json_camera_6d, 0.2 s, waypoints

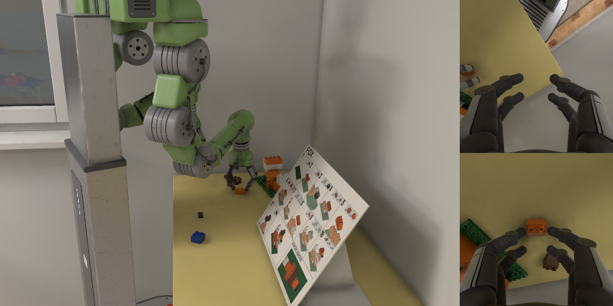R 42 117 1579, 2 89 46, -98 -8 18, 35, tips 18 -25 147, 18 26 147, -18 26 147, -18 -26 147. L -155 -9 1625, -1 94 33, -87 -17 47, 42, tips 19 29 146, 18 -29 147, -18 -29 147, -18 29 147. Base. Camera 654, 1 -94 -33
{"right": {"position": [0.042, 0.117, 1.579], "rotation": [-0.198, 0.450, -0.871, -0.980, -0.075, 0.184], "gripper": 0.035, "thumb": [0.018, -0.025, 0.147], "index": [0.018, 0.026, 0.147], "middle": [-0.018, 0.026, 0.147], "ring": [-0.018, -0.026, 0.147]}, "left": {"position": [-0.155, -0.009, 1.625], "rotation": [-0.497, 0.280, -0.821, -0.867, -0.174, 0.466], "gripper": 0.042, "thumb": [0.019, 0.029, 0.146], "index": [0.018, -0.029, 0.147], "middle": [-0.018, -0.029, 0.147], "ring": [-0.018, 0.029, 0.147]}, "base": [0.000, 0.000, 0.000]}

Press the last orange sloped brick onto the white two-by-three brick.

{"right": {"position": [0.042, 0.121, 1.581], "rotation": [-0.193, 0.438, -0.878, -0.981, -0.071, 0.180], "gripper": 0.012, "thumb": [0.018, -0.017, 0.145], "index": [0.018, 0.015, 0.144], "middle": [-0.018, 0.015, 0.144], "ring": [-0.018, -0.014, 0.144]}, "left": {"position": [-0.155, -0.008, 1.625], "rotation": [-0.497, 0.280, -0.821, -0.867, -0.173, 0.466], "gripper": 0.042, "thumb": [0.019, 0.029, 0.147], "index": [0.018, -0.029, 0.147], "middle": [-0.018, -0.029, 0.147], "ring": [-0.018, 0.029, 0.147]}, "base": [0.000, 0.000, 0.000]}
